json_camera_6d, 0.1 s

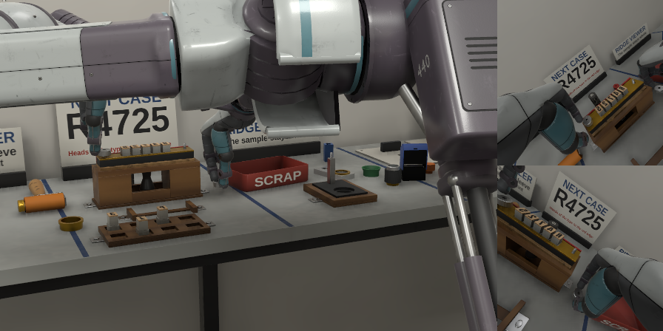R -62 23 1578, -1 96 28, -42 -26 87, 9, tips 21 37 153, 24 78 154, 9 56 79. L -304 -46 1473, 1 95 31, 17 31 -94, 11, tips 22 -35 153, 23 -81 155, 8 -54 93. Base. Camera 1240, -1 -97 -24
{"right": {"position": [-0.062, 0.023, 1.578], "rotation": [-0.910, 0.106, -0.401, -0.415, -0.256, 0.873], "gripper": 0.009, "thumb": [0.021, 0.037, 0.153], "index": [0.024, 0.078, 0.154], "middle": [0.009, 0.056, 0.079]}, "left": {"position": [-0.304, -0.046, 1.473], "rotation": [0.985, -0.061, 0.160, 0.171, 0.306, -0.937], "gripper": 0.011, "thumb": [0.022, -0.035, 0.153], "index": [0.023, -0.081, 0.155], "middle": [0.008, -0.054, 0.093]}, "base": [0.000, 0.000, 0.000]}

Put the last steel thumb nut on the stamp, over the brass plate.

{"right": {"position": [-0.063, 0.020, 1.578], "rotation": [-0.910, 0.107, -0.401, -0.415, -0.256, 0.873], "gripper": 0.000, "thumb": [0.022, 0.044, 0.152], "index": [0.024, 0.072, 0.153], "middle": [0.009, 0.056, 0.079]}, "left": {"position": [-0.304, -0.046, 1.473], "rotation": [0.985, -0.061, 0.160, 0.171, 0.306, -0.937], "gripper": 0.012, "thumb": [0.022, -0.035, 0.153], "index": [0.023, -0.081, 0.155], "middle": [0.009, -0.054, 0.093]}, "base": [0.000, 0.000, 0.000]}
